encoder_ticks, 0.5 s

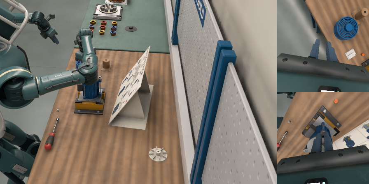R joints 94 10 -83 83 -87 98 -41, 464 15 188, 0 0 -100, 91 41 0, 9. L joints 73 88 -66 126 -111 79 56, 428 403 184, 48 15 -87, 30 -95 0, 20. Torso joints 337. Base. Camera -164 -1517 1211, 44 69 -57, 86 -50 6
3115,2164,1101,2990,1056,3160,1582,9,2882,3047,1296,3476,783,2947,2686,20,337,0,0,2048

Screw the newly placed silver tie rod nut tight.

3123,2166,1090,2990,1065,3152,2290,0,2882,3047,1296,3477,783,2948,2687,20,337,0,0,2048
